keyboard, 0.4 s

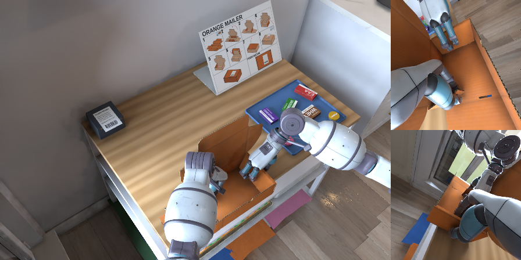R 246 1153 682, -5 100 -2, -84 -5 -53, 28, tips 22 33 153, 30 76 154, 6 88 153. L 65 1175 601, -21 95 -23, -60 -31 -73, 0, tips 23 -41 153, 30 -59 153, 6 -59 151. Base. Camera 1996, 1 79 61, 100 -1 0

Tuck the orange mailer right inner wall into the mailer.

R> d2 f8 w2 x18 thumb 1 10 -3 index 0 -6 -2 middle 0 -3 0
